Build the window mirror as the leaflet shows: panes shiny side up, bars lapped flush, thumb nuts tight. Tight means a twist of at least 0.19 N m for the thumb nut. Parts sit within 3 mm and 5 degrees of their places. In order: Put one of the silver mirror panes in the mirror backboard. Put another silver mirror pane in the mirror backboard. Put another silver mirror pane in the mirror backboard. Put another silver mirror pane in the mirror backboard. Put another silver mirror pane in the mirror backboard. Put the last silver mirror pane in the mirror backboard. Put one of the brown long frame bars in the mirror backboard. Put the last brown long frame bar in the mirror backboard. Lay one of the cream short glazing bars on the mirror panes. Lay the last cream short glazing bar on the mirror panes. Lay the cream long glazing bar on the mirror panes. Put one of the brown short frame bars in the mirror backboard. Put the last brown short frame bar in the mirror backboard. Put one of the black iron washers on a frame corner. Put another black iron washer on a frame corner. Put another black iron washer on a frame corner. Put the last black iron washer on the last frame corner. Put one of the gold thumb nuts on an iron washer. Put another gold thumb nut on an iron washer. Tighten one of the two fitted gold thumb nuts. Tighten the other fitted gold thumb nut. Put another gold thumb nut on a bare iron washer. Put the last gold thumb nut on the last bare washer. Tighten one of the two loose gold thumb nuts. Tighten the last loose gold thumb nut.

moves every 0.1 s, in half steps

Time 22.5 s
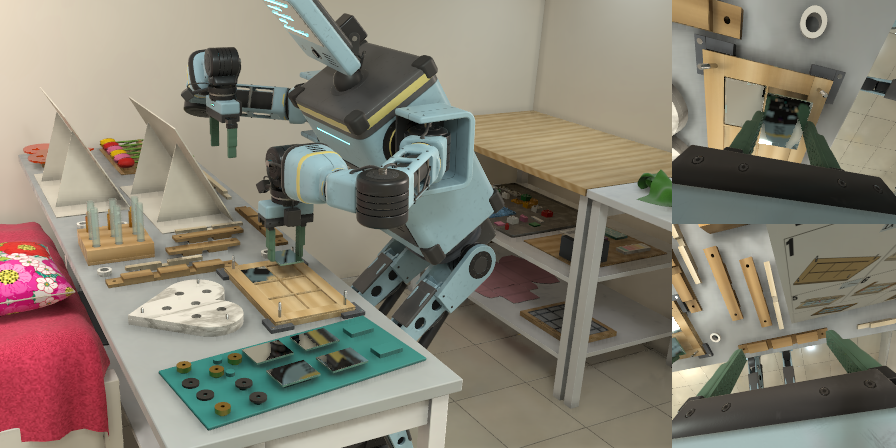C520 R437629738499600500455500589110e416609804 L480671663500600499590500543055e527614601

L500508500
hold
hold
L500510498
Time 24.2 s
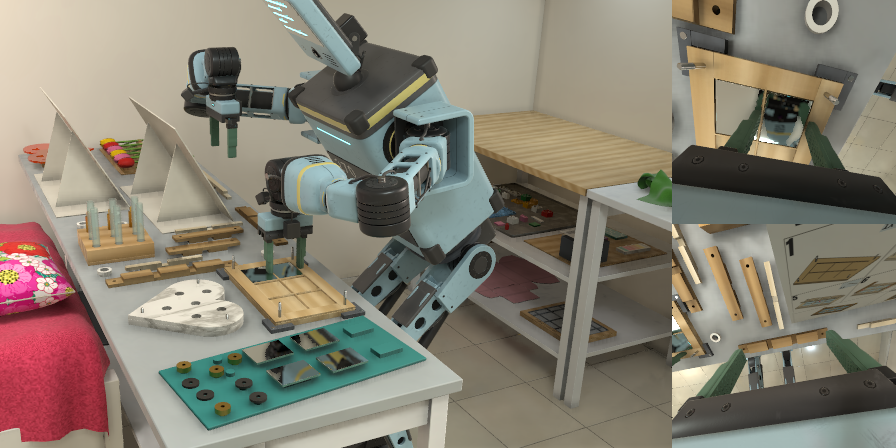C520 R437629738499600500455500589110e416609804 L480676662500600500590500544062e527617601

hold
hold
L500482500
L500462500500498500510
L500444500500492500500
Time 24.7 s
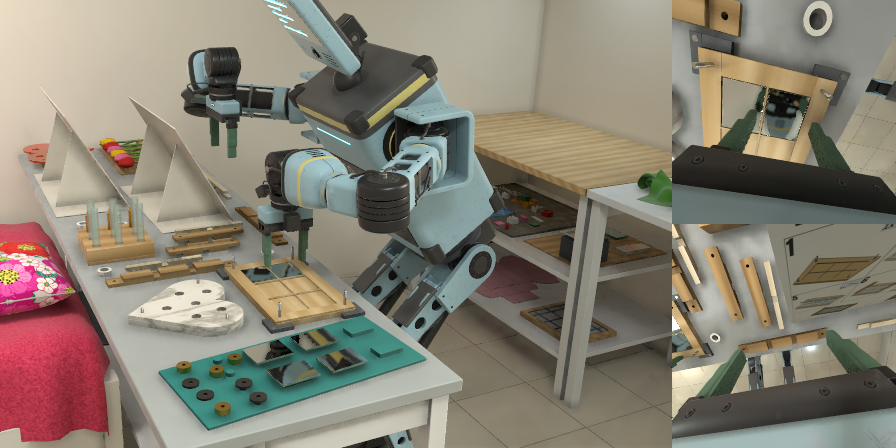C520 R437629738500600500455500589110e416609804 L480671662500600500589500545072e527615601

L505436491500482500500
L517452456500466500500e547470487
L534474418500452500500e594478476
L543490397500446500500
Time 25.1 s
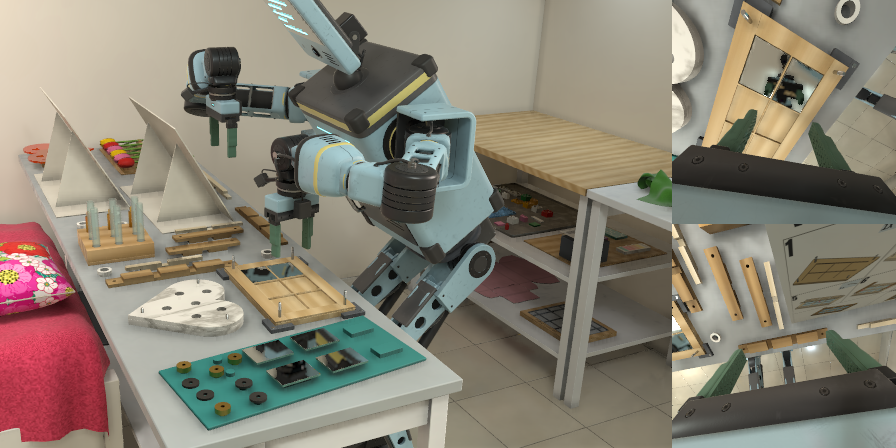C520 R437629738500600500455500589110e416609804 L485662650500600500573500569072e538609598

L547498392500446500500
L545500391500448500500
L545500391498446498500
L545502393498446498500
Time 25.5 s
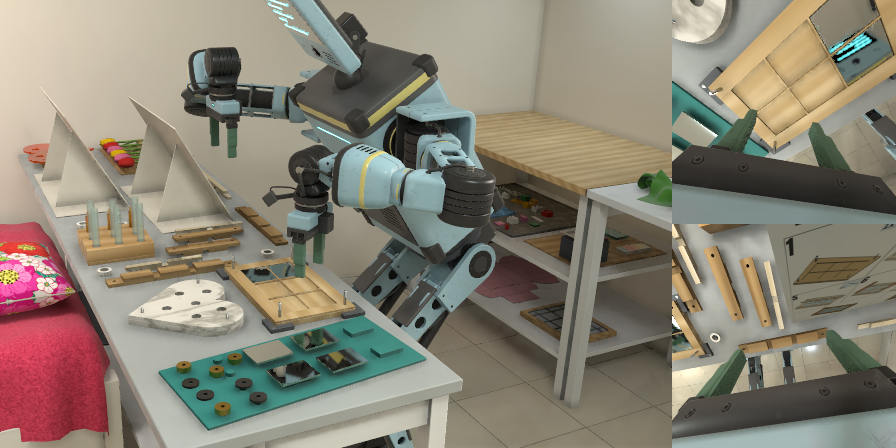C520 R437629738500600500455500589110e416609804 L495662626500600500539500592072e564610597

L545500393500446500500
L545500391500446500500
L545500391498448500500
L545500393498448500500
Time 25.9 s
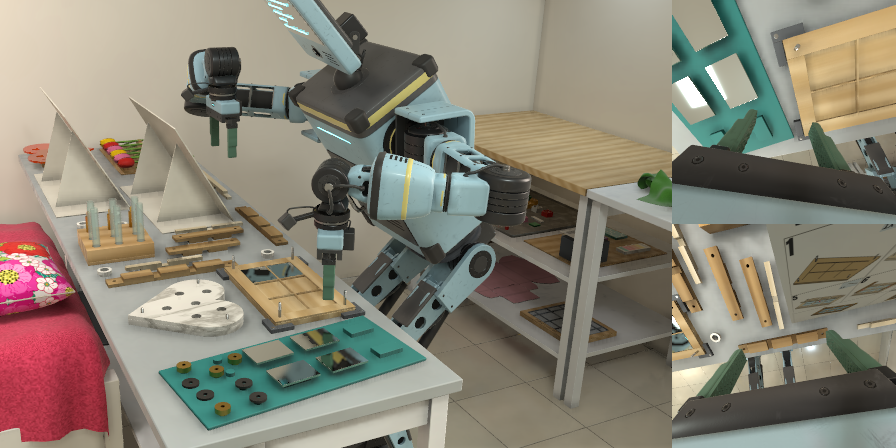C520 R437629738499600500455500589110e416609804 L503662605500600500504500600072e580610600

L545500393498446500500
L545500395500448498500
L542500399500450500500
L535500414498458500500
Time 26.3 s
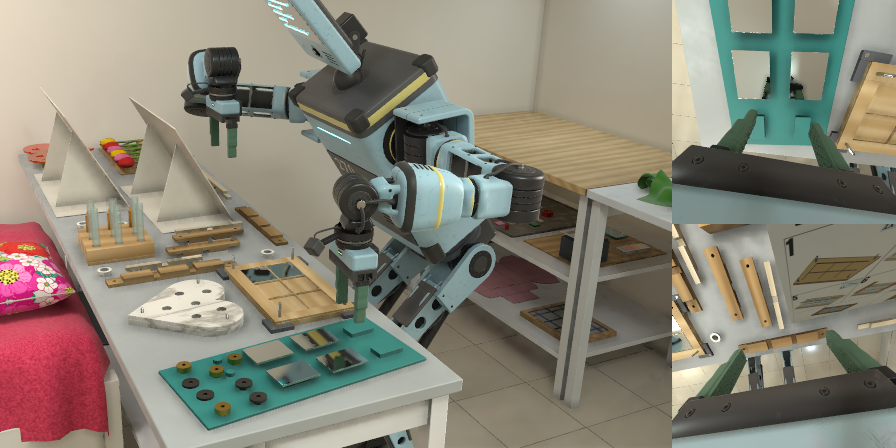C520 R437629738499600500455500589110e416609804 L514662579500600500460500592072e587610602

L529500433498466500500
L519500452498476500500
L511500469500484500500
L505500485
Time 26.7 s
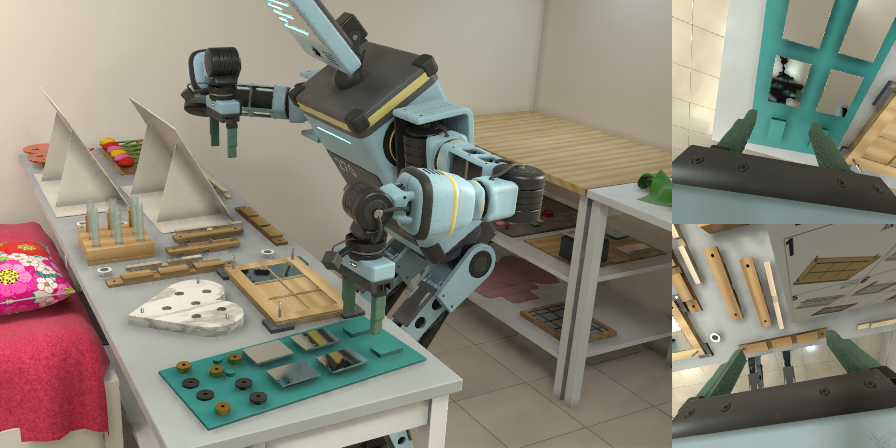C520 R437629738499600500455500589110e416609804 L518662570500600500446500584072e587610602

L502500496
hold
hold
L485518492
L470536481
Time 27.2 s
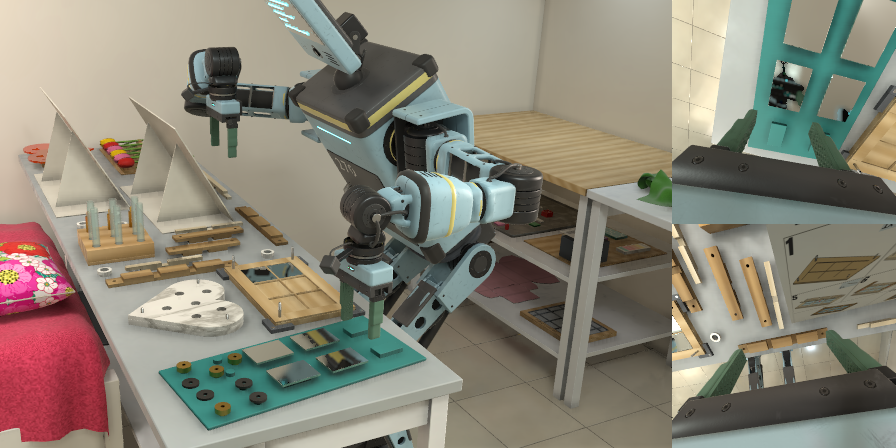C520 R437629738499600500455500589110e416609804 L516664568500600500446500584072e586610602

L463544478
L465544477498502500500
L476540484
L487532491
